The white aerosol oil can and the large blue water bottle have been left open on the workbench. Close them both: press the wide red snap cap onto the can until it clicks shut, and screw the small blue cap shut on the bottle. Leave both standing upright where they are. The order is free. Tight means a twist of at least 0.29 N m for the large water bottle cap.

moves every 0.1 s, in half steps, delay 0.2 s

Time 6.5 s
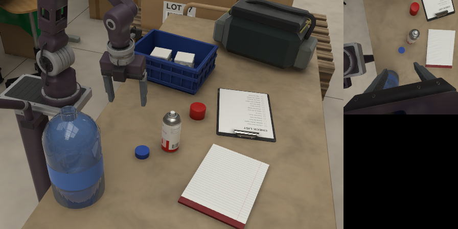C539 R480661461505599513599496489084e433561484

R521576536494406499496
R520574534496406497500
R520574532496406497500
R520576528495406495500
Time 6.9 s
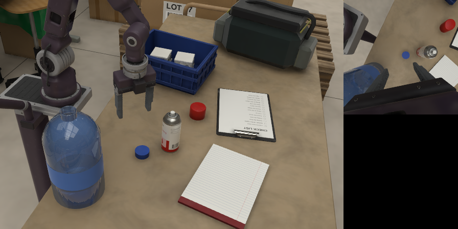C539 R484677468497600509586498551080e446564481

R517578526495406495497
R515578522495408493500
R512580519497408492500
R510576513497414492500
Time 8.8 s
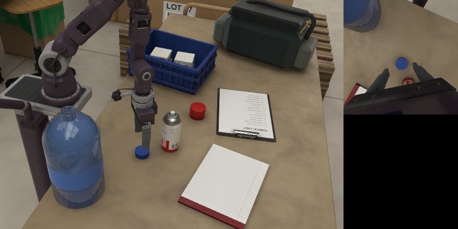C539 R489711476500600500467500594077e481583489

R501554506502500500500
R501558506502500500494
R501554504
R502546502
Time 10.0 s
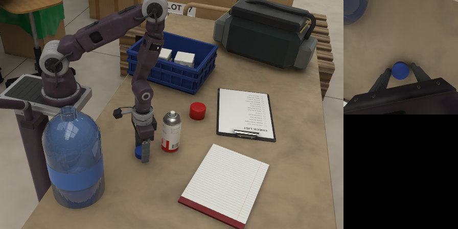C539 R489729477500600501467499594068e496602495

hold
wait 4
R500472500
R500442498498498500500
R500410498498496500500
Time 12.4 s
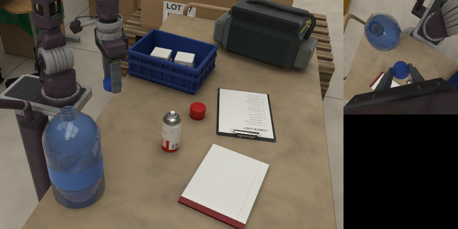C539 R467645458502600500455500589049e421560497

R418484444499496504500
R438492455
R458496469498498502500
R476498483
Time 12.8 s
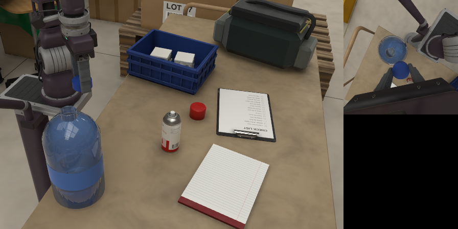C539 R450638445501600500452500588049e419560498

hold
hold
hold
hold
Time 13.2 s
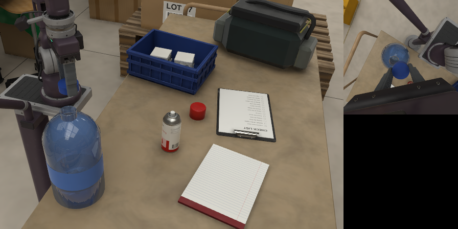C539 R444638441500600500451500587049e419560498

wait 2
R500514484
R500528470
R499536462
R498536468500500500500
R499536478
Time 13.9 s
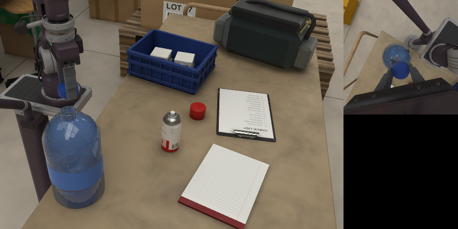C539 R444640439500600500451500587049e421560495

R501534490
R499528496
R500520500
R500512500
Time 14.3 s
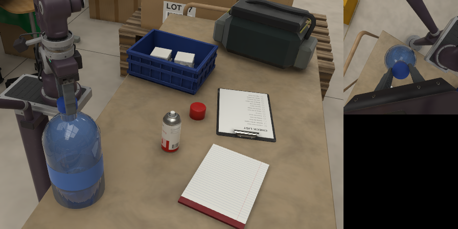C539 R444647434500600501451499587049e424560489

hold
hold
hold
R500502500
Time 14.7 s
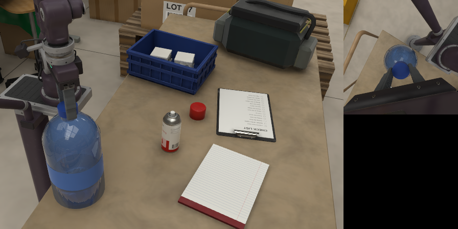C539 R444650434500600500451500587049e424560488

R500508500
R500512500
R500514500
R500512500500524500500
R502510500500568500500
R502508500500604500500
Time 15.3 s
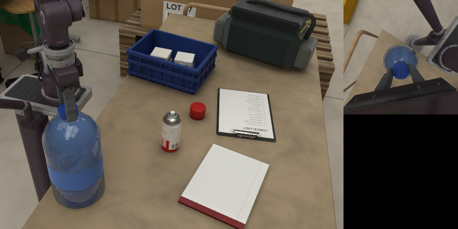C539 R444652434500600500451500587049e424560487

R502506500500618500500
R502504500502622500500
R502504500502622500500
R502504500500620500500
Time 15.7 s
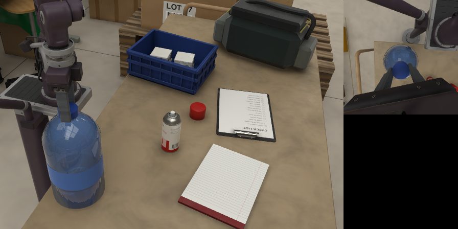C539 R444652434500600500507500600049e424560487

R502504502500622500500
R502504502500622500500
R502504500500622500500
R502504500500622500500
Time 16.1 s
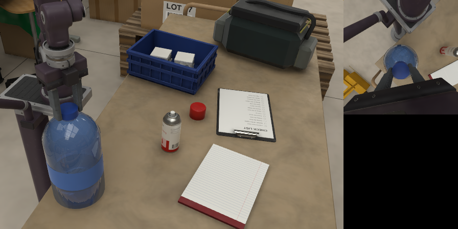C539 R444652434500600500577500563049e424560487

R502504500500622500500
R502504502500622500500
R502504502500620498500
R502504500500620498500
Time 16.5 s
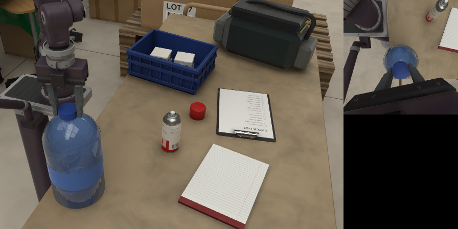C539 R444652434499600500599501487049e425560487

R502504500500620500500
R502504500500622500500
R502504500500622500500
R502504500500622500500
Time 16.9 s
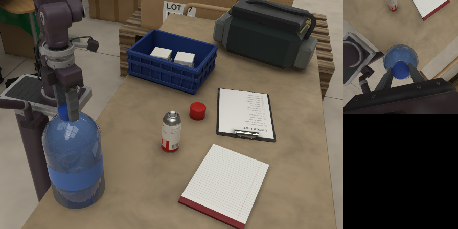C539 R444652434500600500558500419049e425560487

R502504500500622500500
R502504500500622500500
R502504500500622500500
R502504500500598500500
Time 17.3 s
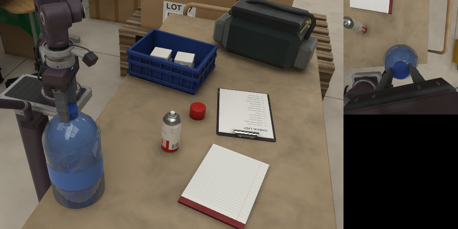C539 R444652434500600500480500402049e425560487

R502502500500554500500
hold
hold
hold
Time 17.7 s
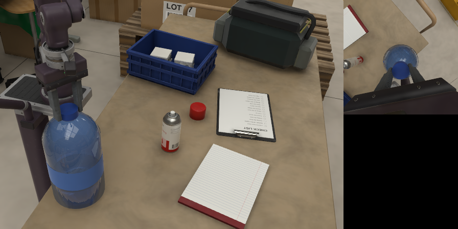C539 R444653434500600500426500433049e425560487

R502502500500500500513
hold
hold
hold
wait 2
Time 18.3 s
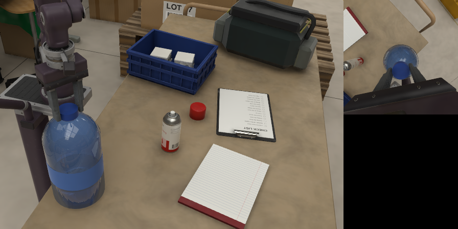C539 R444653434500600500425500433063e425560487

R500500500500476500500
R500500500500434500500
R500500500500398500500
R500500500500382500500
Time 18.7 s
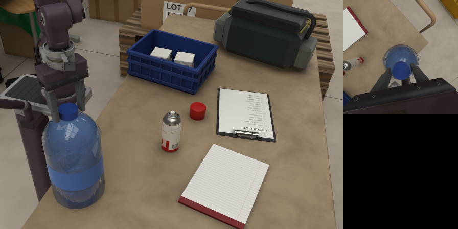C539 R444653434500600500428500430062e425560487

R500500500500380498500
R500500500500382498500
R500500500500382500500
R500500500500380500500
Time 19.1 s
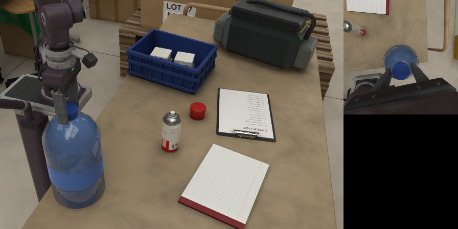C539 R444653434500600500495500400062e425560487

R500500500500380500500
R500500500500382500500
R500500500500382500500
R500500500500382500500
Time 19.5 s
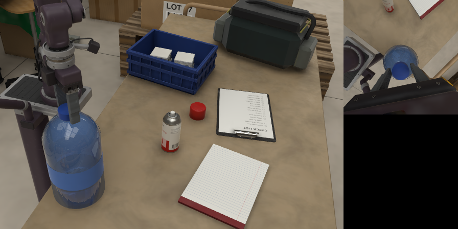C539 R444653434500600500569500427062e424560487

R500500500500382500500
R500500500500382500500
R500500500500380502500
R500500500500382502500
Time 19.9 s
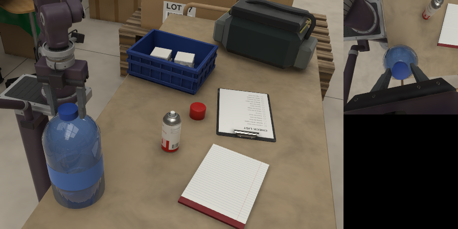C539 R444653434501600500600499499062e424560487

R500500500500382500500
R500500500500382500500
R500500500500380500500
R500500500500380500500
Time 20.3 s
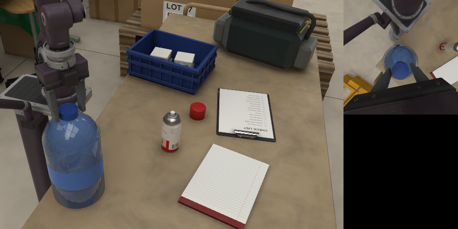C539 R444653434500600500570500572062e424560487

R500500500500380500500
R500500500500382500500
R500500500500380500500
R500500500500382500500
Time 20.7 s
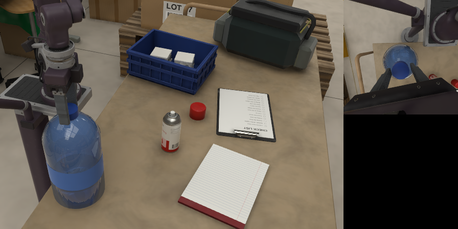C539 R444653434500600500496500600062e424560487

R498500500500382500500
R500500500500382500500
R500500500500406500478
R500500500500450500500
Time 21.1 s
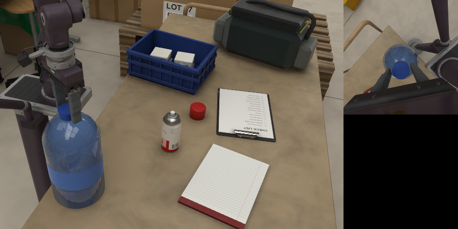C539 R444653434500600500424500565062e424560486

R500500500500484500500
hold
hold
R502506500
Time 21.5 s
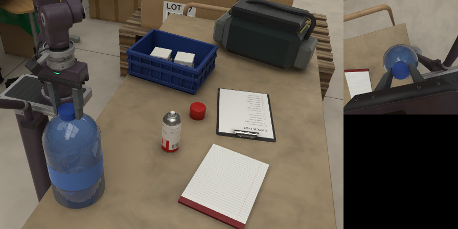C539 R444653434500600501404500528050e424560486

R502510500
R502516500
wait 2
R502514500500524500500
R502512500500566500500
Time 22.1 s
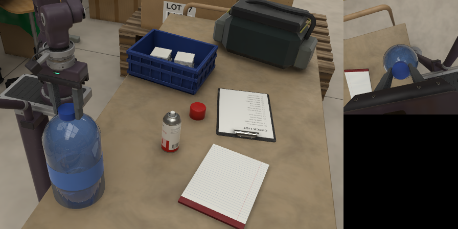C539 R444653434500600501404500528050e424560486

R502512500500600500500
R502512500500616500500
R502514500500618500500
R500514500500618500500
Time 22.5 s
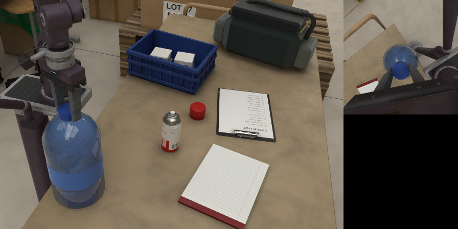C539 R444653434500600501426500568050e424560486

R500514500500620500500
R500512500500620502500
R500512500500620502500
R500514500500618502500
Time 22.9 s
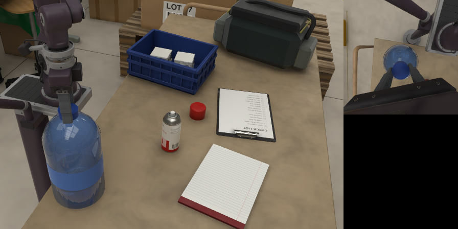C539 R444653434500600500497500600050e424560486

R500514500500618502500
R500512502500618502500
R500512502500618502500
R500512502500620502500
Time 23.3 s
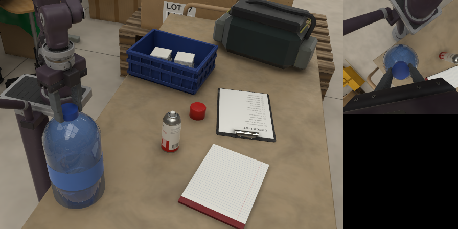C539 R444653434500600500568500573050e424560486

R500514502500620502500
R500514502500620500500
R502514502502618500500
R502512502502620500500
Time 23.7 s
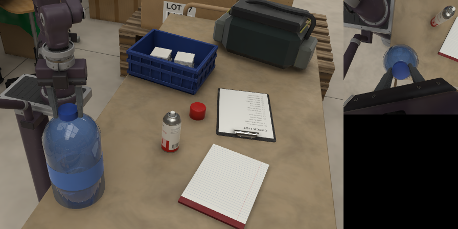C539 R444653434500600500600500503050e424560487

R502512502502618500500
R502512502502618500500
R502514502502618500500
R502514502502620500500
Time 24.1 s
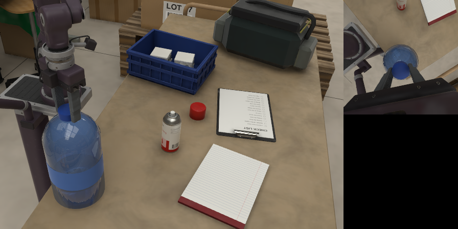C539 R444653434500600500572500431050e424560487

R502514502502606500500
R502512502502584500500
R504512501502566500500
R504514501502558500500
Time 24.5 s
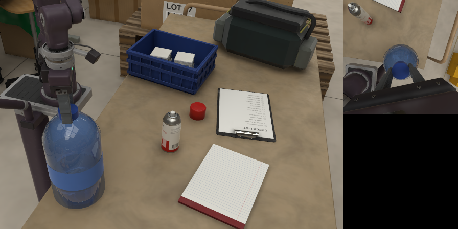C539 R443653434500600500507500400050e424560487

R502514500502558500500
R502514500500558500500
R502512500500552500500
R500512500502538500500
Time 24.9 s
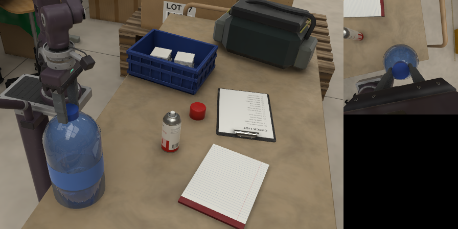C539 R444653434500600500469500405050e424560487

R500500500500488500500
R500500500500478500500
hold
hold
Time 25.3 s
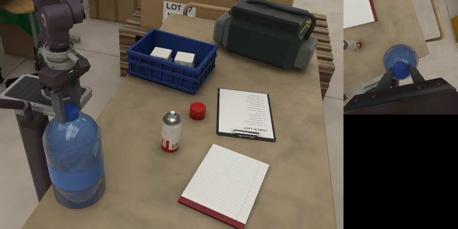C539 R444653434500600500461500408050e424560487

hold
R500500498500500500518
hold
hold
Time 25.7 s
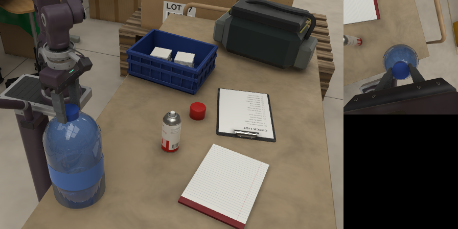C539 R444653434500600500463500407050e424560487

hold
hold
hold
hold
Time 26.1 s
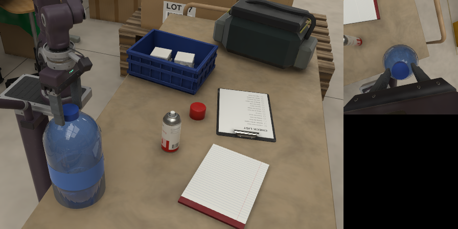C539 R444653434500600500463500407068e424560486

hold
R502472504
R509448509500494498503
R535446534497474494500
R564462562497452490505
R588480586498438488500
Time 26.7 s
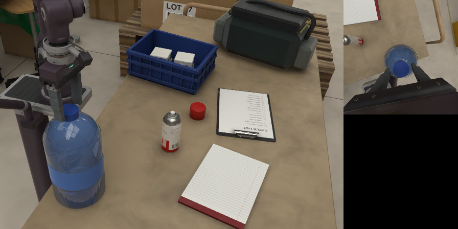C539 R444649434500600500464500407068e423560489

R597492595500430486500
R599500598504430485500
R597504601506430483504
R597512601508434483500
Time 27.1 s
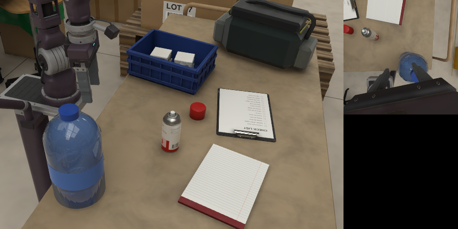C539 R459643449507600499500499400073e417560496

R595520599508440483500
R595530599510448483500
R593540597512454482504
R591552595514460484500
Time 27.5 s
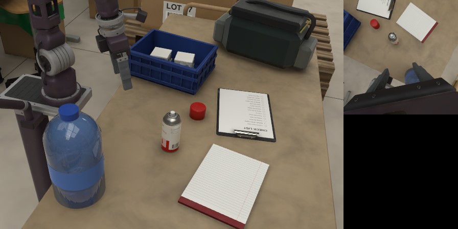C539 R478646468515599507544500410077e418560494

R586558592514468484500
R582566588514476484500
R579574585514482484504
R577580581514488484500
